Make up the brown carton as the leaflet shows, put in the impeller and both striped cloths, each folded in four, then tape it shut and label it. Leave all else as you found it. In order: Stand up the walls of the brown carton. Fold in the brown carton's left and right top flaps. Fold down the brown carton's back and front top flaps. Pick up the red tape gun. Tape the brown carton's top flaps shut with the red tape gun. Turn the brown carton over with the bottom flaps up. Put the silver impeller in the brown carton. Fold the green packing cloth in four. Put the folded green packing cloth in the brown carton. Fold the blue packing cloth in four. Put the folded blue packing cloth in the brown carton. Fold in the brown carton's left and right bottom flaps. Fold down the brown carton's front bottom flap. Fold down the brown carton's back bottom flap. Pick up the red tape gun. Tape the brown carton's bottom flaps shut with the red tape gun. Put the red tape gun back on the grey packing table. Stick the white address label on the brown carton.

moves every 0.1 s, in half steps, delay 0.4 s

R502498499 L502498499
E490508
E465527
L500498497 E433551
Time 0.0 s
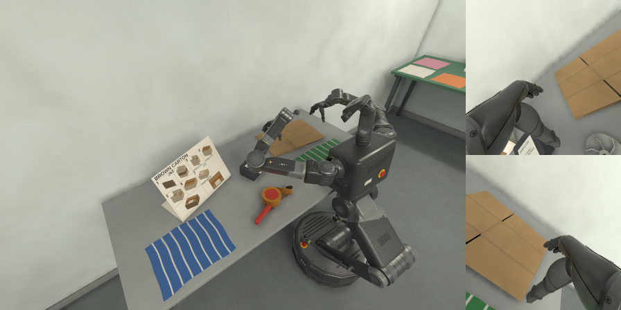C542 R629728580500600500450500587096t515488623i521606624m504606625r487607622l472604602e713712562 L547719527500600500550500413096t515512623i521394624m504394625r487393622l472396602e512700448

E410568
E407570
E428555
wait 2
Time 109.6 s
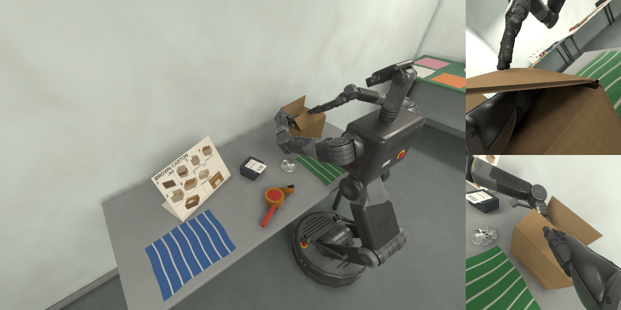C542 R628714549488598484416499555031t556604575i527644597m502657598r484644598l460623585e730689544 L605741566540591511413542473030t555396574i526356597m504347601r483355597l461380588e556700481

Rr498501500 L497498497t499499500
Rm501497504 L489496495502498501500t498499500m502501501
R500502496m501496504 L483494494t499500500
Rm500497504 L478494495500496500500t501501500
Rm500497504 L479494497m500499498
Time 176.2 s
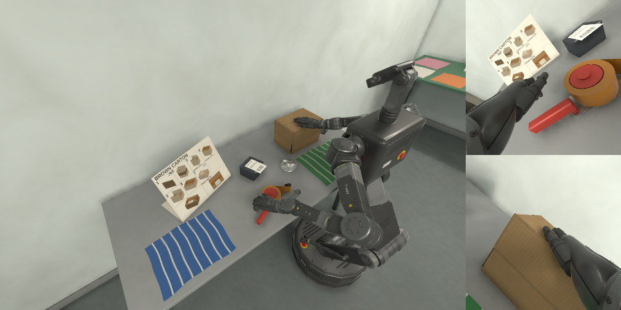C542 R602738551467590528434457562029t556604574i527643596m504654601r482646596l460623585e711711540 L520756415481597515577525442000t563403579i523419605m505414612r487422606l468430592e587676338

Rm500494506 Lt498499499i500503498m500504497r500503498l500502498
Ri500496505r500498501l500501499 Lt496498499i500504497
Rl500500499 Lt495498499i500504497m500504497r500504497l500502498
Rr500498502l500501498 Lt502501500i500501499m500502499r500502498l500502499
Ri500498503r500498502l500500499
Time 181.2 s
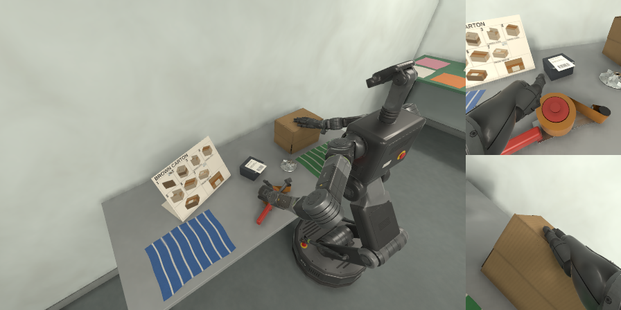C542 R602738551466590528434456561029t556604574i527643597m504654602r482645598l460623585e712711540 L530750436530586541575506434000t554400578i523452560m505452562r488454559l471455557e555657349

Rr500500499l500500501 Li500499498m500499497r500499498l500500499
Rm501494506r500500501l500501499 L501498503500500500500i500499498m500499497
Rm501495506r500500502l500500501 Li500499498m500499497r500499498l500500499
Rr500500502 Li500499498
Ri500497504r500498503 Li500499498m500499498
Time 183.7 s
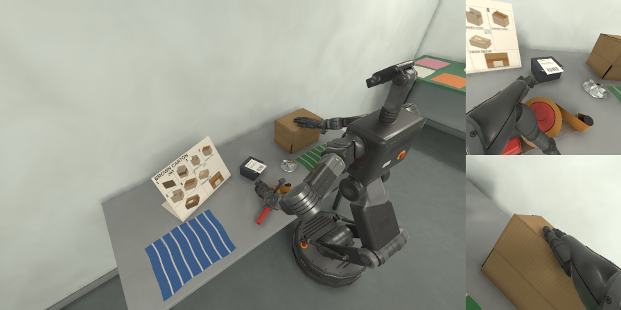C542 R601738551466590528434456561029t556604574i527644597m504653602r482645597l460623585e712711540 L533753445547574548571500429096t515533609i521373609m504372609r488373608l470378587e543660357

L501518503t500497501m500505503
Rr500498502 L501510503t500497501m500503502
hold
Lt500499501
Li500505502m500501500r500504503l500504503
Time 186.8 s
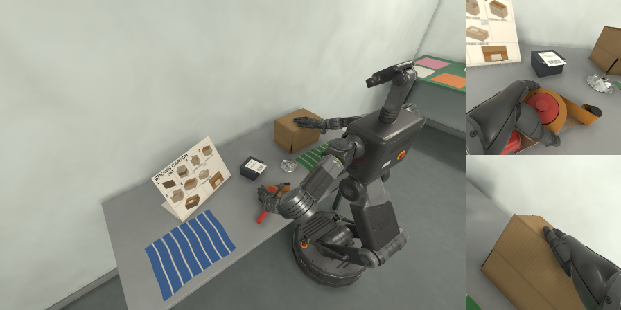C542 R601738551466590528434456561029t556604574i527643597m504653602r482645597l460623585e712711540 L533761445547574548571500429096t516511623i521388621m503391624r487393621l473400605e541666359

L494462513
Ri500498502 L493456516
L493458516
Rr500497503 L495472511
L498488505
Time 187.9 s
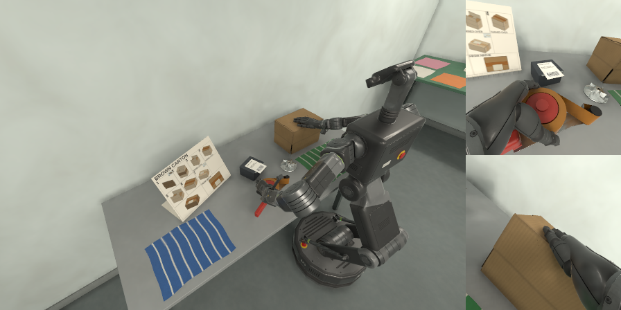C542 R601738551467590528434456561029t556604574i527644597m505653602r482645597l460623585e712711540 L531749448547574548571500429096t515509623i521388620m504390624r487392621l472400604e541657359

Ri500497503m501495506 L520438577504522530500t497474502l499498499
Ri500496504 L520436577506522531500
Rl500499501 L520436577506522531500
Rl500500501 L521438575507524529500
L522438578506524531500t497475502i499523506l500498499
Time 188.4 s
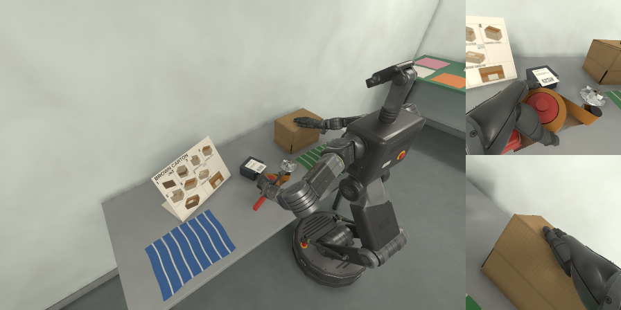C542 R601738551467590528434456561029t556604574i527643596m504653602r482645597l460623585e712711540 L533744454543577546565508425096t514509623i521388620m504390624r488392621l472399604e541658359

Rm500495505 L521438575506522531500
Ri500497504 L518436576506522531500
L519438574507522529500
L520438577508524530500
Ri500497504l500500499 L520436577508522532500t497476502r501511503l500501501
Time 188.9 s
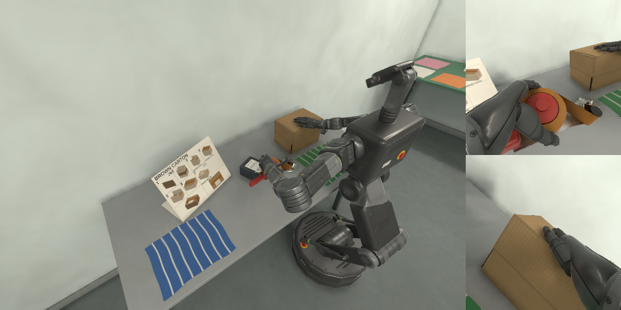C542 R601738551467590528434456561029t556604574i527643597m505653602r482645597l460623585e712711540 L537730472531585543545527415096t514509623i521388620m504390624r488392621l472399604e536657364

Ri500498503l501500500 L520434577508522532500
Rl501500500 L524440572507522529500
Rl500500501 L531450569507524529500t497477502i499524506m501519502r501512502l500498499
Ri500499502 L537458565508522532500
L539460564508522532500e477582566
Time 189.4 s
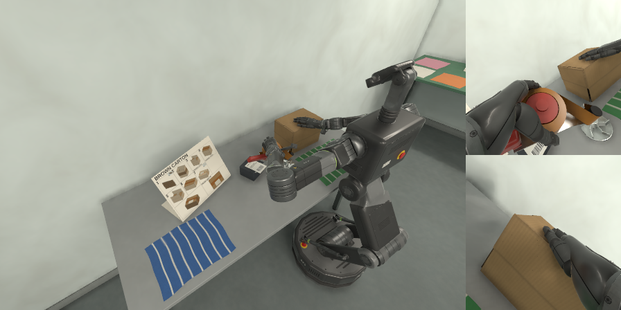C542 R601738551466590528434456561029t556604574i527643597m504653602r482645597l460623585e712711540 L542716490517589543520540410096t515509623i521388620m504390624r488392621l472398603e528657375

L540462562508522530500i500524506l500501501e482578575
Ri500498502l500497503 L540466562507522529500e484568580
Ri500497503l500499500 L540464562508522530500
Ri500498501m501496505l500498501 L540464562507522529500t495476502l500499499
Rl500501498 L540466562507522529500
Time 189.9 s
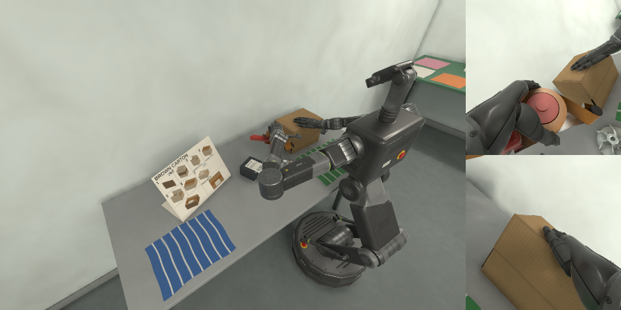C542 R601738551466590528434456561029t556604574i527644597m504653602r482645597l460623585e712711540 L549705506503589546492546412096t516509623i521388620m504390625r488393622l472397603e521673389

L540466562507522529500
Ri500499500 L541466560508522532500l500497498
Ri500499500m500497503 L541464560508522530500
Ri500499499r500498502 L539466559507522529500
Ri500499499l500500501 L539466559507522529500
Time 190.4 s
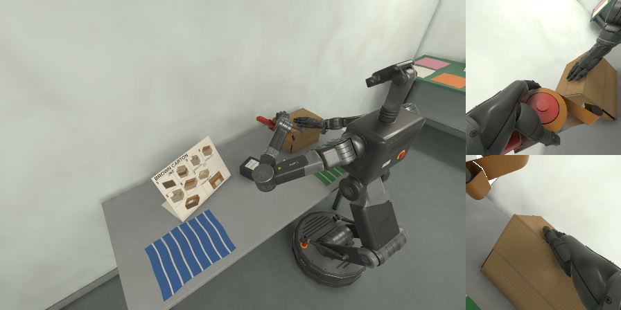C542 R601737552466590528434456561029t556604574i527643598m504653603r482644598l460622586e712711540 L557697521491586551465545418096t516509623i521388620m504390625r488393621l472397603e518686410

Ri500500498 L539466559507522529500
Ri500501497r500498503 L539466559507522529500
Ri500501496 L539466559507522529500
Ri500502496l500500499 L540466557508522530500
Ri500502495l500500499 L538466557507522529500
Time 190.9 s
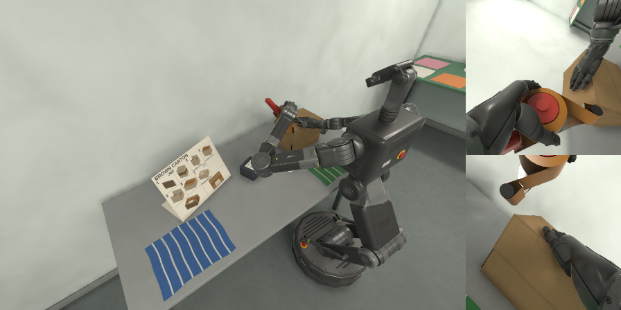C542 R601738552466590528434456561029t556604574i527643598m504653602r482645597l460623585e712711540 L566689536480579558440537429096t516509623i521389620m504390625r488393622l472395601e519687432

Ri500500498l500499501 L538466557507522529500
Ri500498503m500495505 L530470546505516522500
L518482523505510513500
Ri500500502
Ri500499502m500495506l499498502
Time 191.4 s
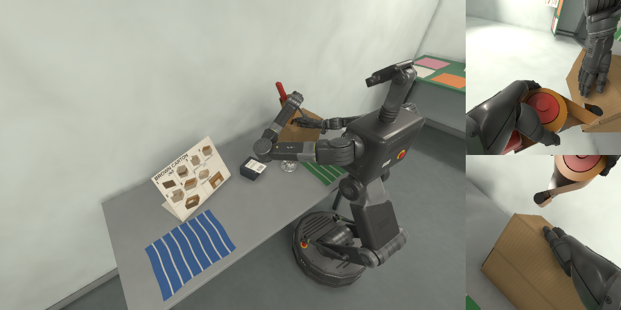C542 R601738552467590528434456561031t556604574i527646593m504654601r482646597l460624583e712711540 L575682551473570566421523444096t516509623i521389620m505390625r488393622l472394601e523682451

Rt499500501 L499496497
Ri500498503l499498502 L505498502
Ri500498503r500497503l500498502 L533500519498500504500
Rt501500500i500497504l500498503 L565502536494500508500t494476502i499525506m501518502r502511503
Ri500498503 L585502549492500512500
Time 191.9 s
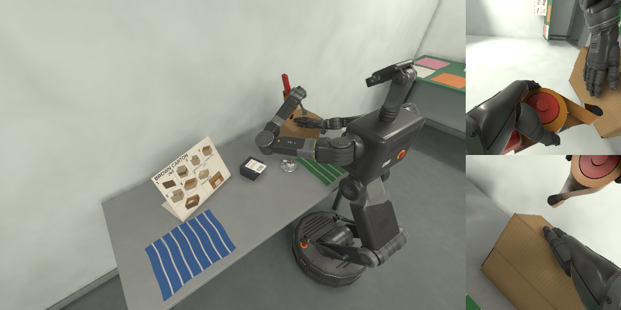C542 R601738552467590528434456561030t556604574i527645594m504654601r482646597l460624584e712711540 L579678557472565570414516451096t516509623i522389620m505390625r488393622l472394601e526679458

Rm500494506 L589504551492498514500e561472584
Ri500499501l500499501 L589504551494498513500e567470580
Rt499500500i500498502l500498502 L588502548494500513500
L586502547494500513500
Ri499498502l500499501 L586502547494500513500
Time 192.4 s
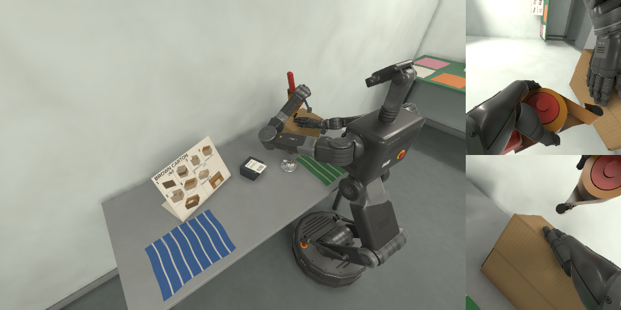C542 R601738552467590528434456561030t556604575i527644596m504654602r482645597l460623585e712711540 L589679563469566568414511451096t516509623i522389620m505391625r489393622l472394601e532677468

Ri500499501 L588504548494500513500
Ri500499500 L588504548494502513500e592458554
Rl499500500 L588504548492502512500e591434545
Ri499499500 L582504546495500511500e593422537
Ri499499499m500495505 L568508539497500507500e582446528
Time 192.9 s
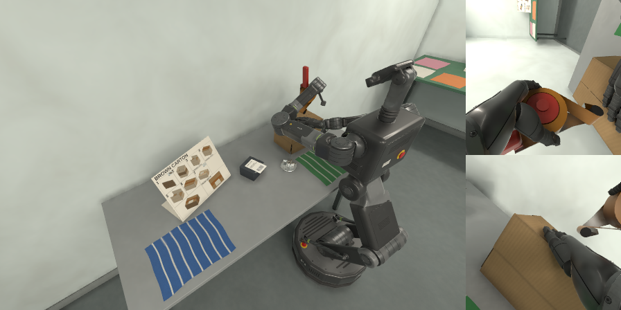C542 R601738552466590528434456561029t555604574i527643598m505653602r483645597l460622586e712711540 L610681576461566564414498449096t516509623i522389621m505391625r489393622l472394601e550670487

Ri499499499r499497503 L556514532500500504500e569480518
Ri499500498l500500499 L546524525499500502500
Ri499501497m499495506 L547524523499500502500
Ri500502496m499495506l501500499 L544524524
Ri500502495 L543524521499502502500
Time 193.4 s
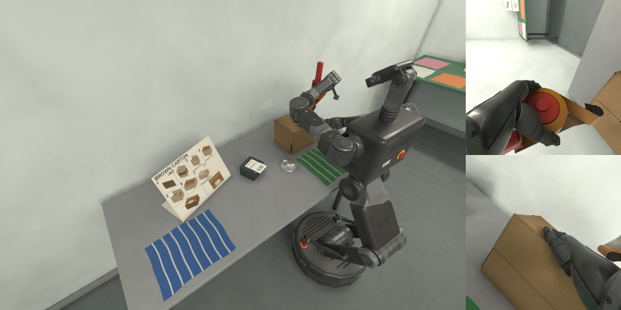C542 R602738552466590528434456561029t555604574i527643598m505653602r483645597l460622586e711711540 L630683588455566560414487450096t516509623i522389621m505391625r489393622l472394601e572657497

Ri500503495 L527530512
Rt499501500i500502494l500498503 L510540502
Ri500499500 L496544498502500501500
Rt500501500i500498503 L495544496
Ri500498504l500499502 L495544496
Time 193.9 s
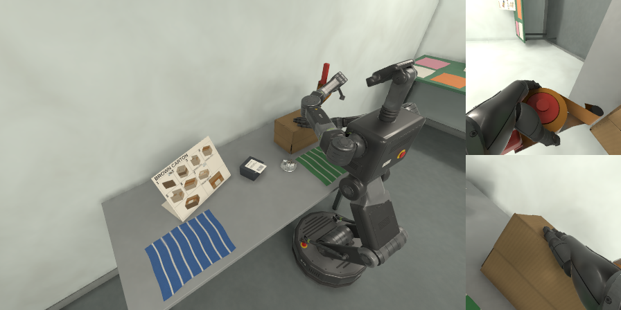C542 R602738552466590528434456561031t555604574i527645595m504654602r482645597l460623584e711711540 L641690594453566559415484450096t516509623i522389621m505391625r489393622l472394601e588659501

Rt501499500i500498504 L496544494
Rt501499500i500499502 L495544496
L495540496e496516498
Ri500498502 L497526497
Ri500498503
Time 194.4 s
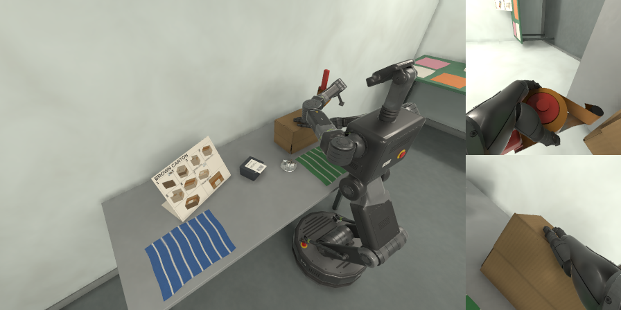C542 R602738552467590528434456561030t555604574i527645594m504654602r482645597l460623585e711711540 L642701595453565559415484451096t516509623i522389621m505391625r489393622l472394601e589666501

Rr499497504
Rt500501500i500498503l500498502
hold
Rr499497503l500499501
Ri500499501m499494506r499498502
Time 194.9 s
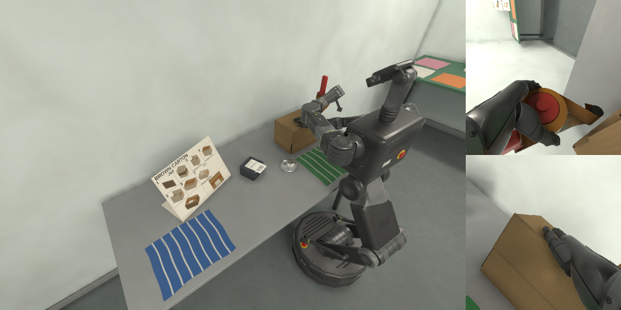C542 R602738552466590528434456561030t556603574i527644595m504654602r482645597l460623585e711711540 L642710595453565560415484451096t516509623i522389621m505391625r489393622l472394601e588669501

Rr499497503 L498496495
Rl500499500 L497494492t495475502i499525506m500517502r500510502
Ri500498502
hold
Ri500498503l501499501
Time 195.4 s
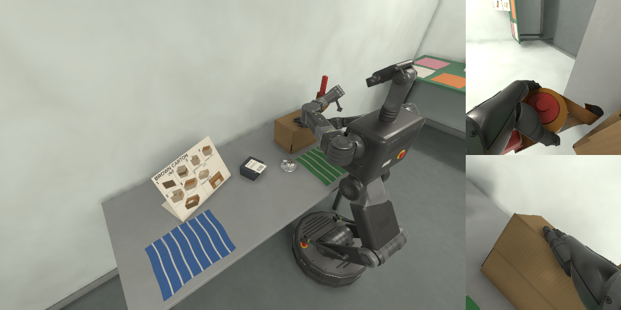C542 R602738552466590528434456561030t556604574i527644596m504653602r482645597l460623585e711711540 L642710595453565559415484451096t516509623i522389621m505391625r489393622l472394601e588669501

Rr500497504
Ri500498502
L495496496
Rr500495504 L494496495
Rr500495505 L490496493
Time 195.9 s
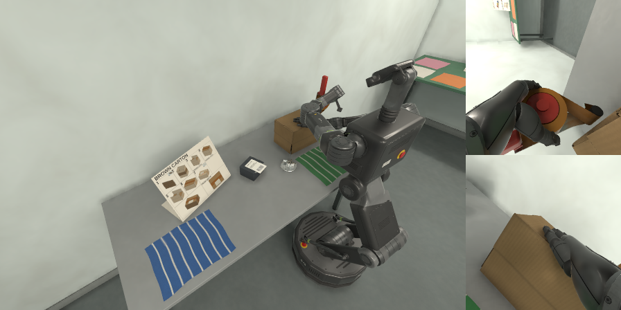C542 R601738552466590528434456561030t556604574i527644596m504653602r482645597l460622585e711711540 L641709594453565559415484451096t516509623i522389621m505391625r488393622l472394601e587669501

Rr499497503l499500500 L491496491
L491496491
Ri500499500 L493496492
Ri500499499l500501500 L492496494
Ri500499499r500497503 L490498493
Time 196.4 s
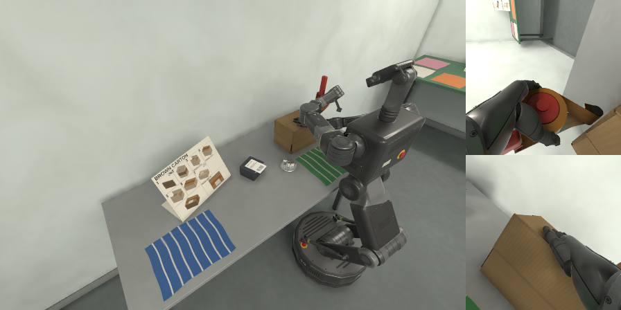C542 R601738552466590528434456561029t556604574i527643598m504653602r482644598l461622586e711711540 L640709593453565559415484451096t516509623i522389621m505391625r488393622l472394601e586669500

Ri500500498
Ri500501497 L492498494
Ri500502496
Ri500502495m499495506
Ri500503494m499495506 Lt493475501m502518501r502510502
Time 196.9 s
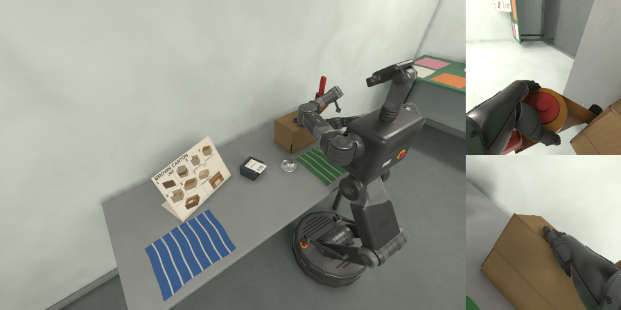C542 R602738552466590528434456561029t556604574i527643598m504653602r482645598l460623585e711711540 L639709592454565560414485451096t517509623i521388620m504390625r488393622l472394601e583670500

Ri500502494 L495492498
Ri500500499m499495505 L495486498
Ri500500501 L495478498
Ri500499504r499497504 L495476496
Rm499494506 L495474496t492476501
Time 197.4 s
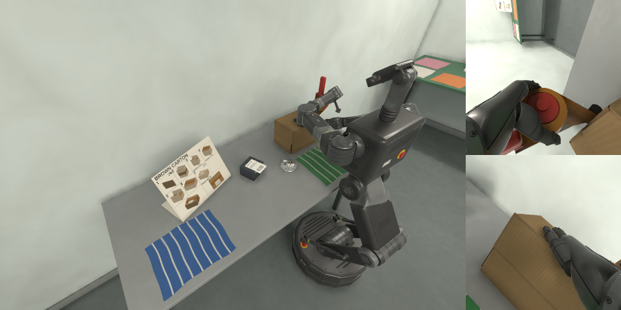C542 R602738552466590528434456561031t556604574i527646593m505654602r483645597l460624584e711711540 L639709592455566560414486451096t517508623i521388620m504390625r488393622l472394601e582670500

Ri500497504r499496504l500498501 L495476496
Rr499497503 L495476498
Rr499497503l500498501 L495476498
Ri500498503m499494506r499496504 L495474496
L495474496
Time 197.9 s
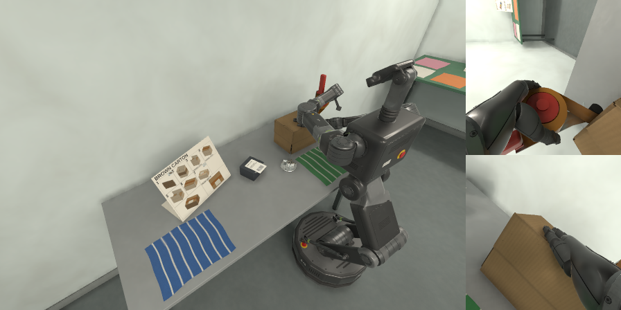C542 R602738552467590528434456561031t556604574i527646594m505654601r482646597l460624584e711711540 L639705592455566560414485451096t517507624i521388620m505390625r488393622l472394601e582668500

Ri500497503m499494507l500498502 L495480496
Ri500497503l500498503
hold
Ri500497503l500498503
Rm499495506 Lt491475501i500526506r502511502
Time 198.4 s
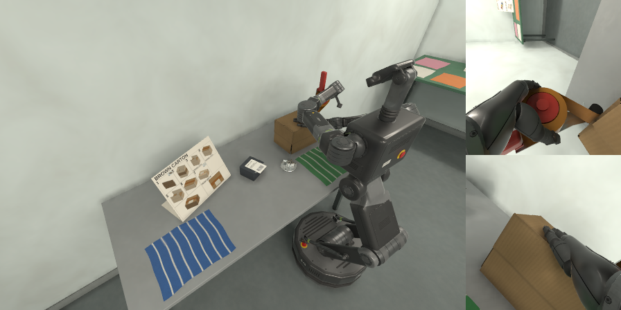C542 R601738552466590528434456561030t556604574i527645595m504653602r482645597l460623584e711711540 L639700592455566560414485451096t517507624i521388620m505390625r488393622l472394601e582666500

Ri500497503 L495494496
Ri500497504m499496505l500499501 L495488496
Ri500498503m499493507r500497504 L495484496
Rm499492508l500500501 L493480497
L491482496
Rm499494505 L489482495
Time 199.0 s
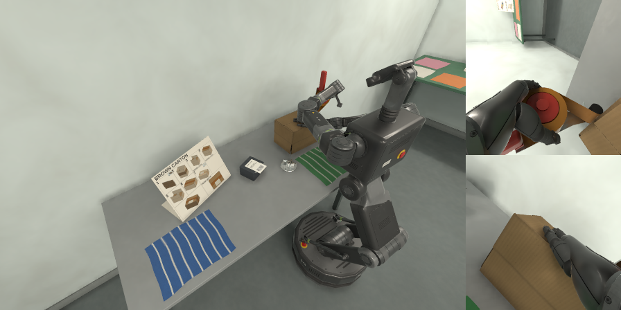C542 R601738552466590528434456561029t556604574i527643597m504653602r482644598l460622586e711711540 L639700592455566560414485451096t517507624i521388620m505390625r489392622l472394601e582665500

Rm499496504r499498503l501500500 L490486493
Rl501500500 L490486493
Ri499498502r500496504 L488488492
Rr500494506 L484490491
Rr500495505l500500499 L485492489
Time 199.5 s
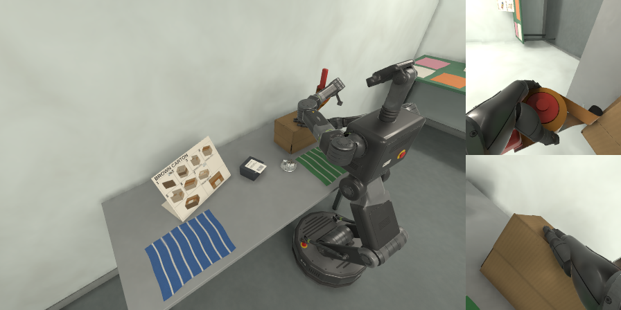C542 R601738552466590528434456561029t556604574i527643597m504653603r482645598l460623586e711711540 L638697592454566560414485451096t515507623i522388620m505389625r489392621l472394601e582663500

Rr499498502 L485492489t495476501i499525506m500519502r500513503
Rr499498502 L485494489
Rl499501498 L485494489
Rl499501498 L483496488e484496497
Rl499501497e498496504 L485496489501500498500e483494494
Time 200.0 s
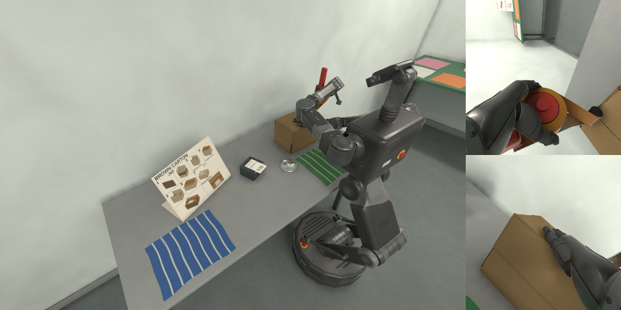C542 R601738552466590528434456561029t556604574i527643597m504653602r482645598l461622587e711711540 L635695591453565559415484451096t514507623i523388620m506390625r489392621l472394601e579662499

Rr500497503l500501497 L485496489
Rm499495505r500497503l500501497 L485492489t496476501i498525506
Rl500502496 L483498488501500498500
Rl499503495 L483496488
Ri500499502l499503494 L483496488501500498500
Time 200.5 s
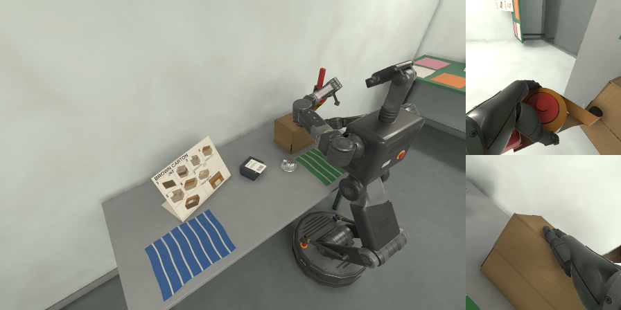C542 R601738552466590528434456561029t556604574i527643597m504654602r482645597l460622586e711711540 L632695588453565560415484451096t515507623i523388620m505390625r489392622l472394601e575662498

Rr500497503l499504493 L485494489501500498500
Ri500498502l499503496 L483496488
Rl500501498 L485496489501500498500
Ri500498503r500496504l500499500 L485496489
Ri500499501r500496505l501498502
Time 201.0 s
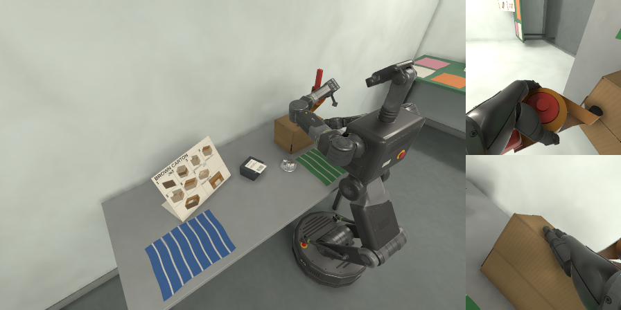C542 R601738552466590528434456561030t556604574i527644596m504654601r482645597l460624585e711711540 L628694586455566560414486451096t515507623i522388620m505390625r488392622l472394601e570662497

Rl500498503 L496496494
Ri500499500
Rm499495506r500496504 Lt496476501
Ri500497502
Rl501500500
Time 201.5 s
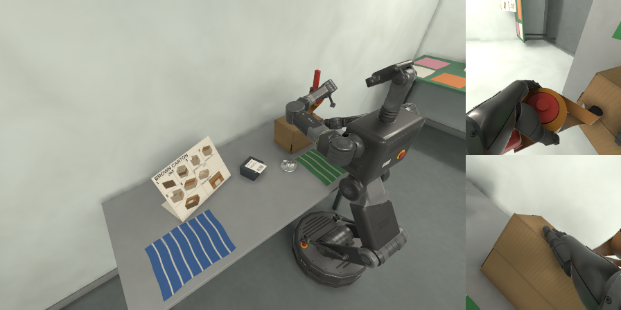C542 R601738552466590528434456561029t556604574i527644597m504653602r482645597l460624583e711710540 L625694584455566560414487451096t515508623i522388620m505390625r488392622l472394601e566663495

Ri500497503 L499498497503500499500
L499500497
Ri500496504 L499502497
Ri500498503r500496505 L497504497
Rl499500500
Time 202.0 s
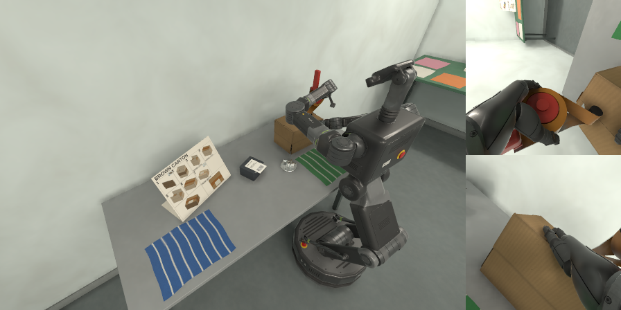C542 R601738552466590528434456561029t556604574i527643596m504654602r482645597l460623585e711710540 L625694584455566560414487450096t516508623i522388620m505390625r488392622l472394601e566663495

L496504498
L498504499
hold
Ri499498503 Lt499476502
hold
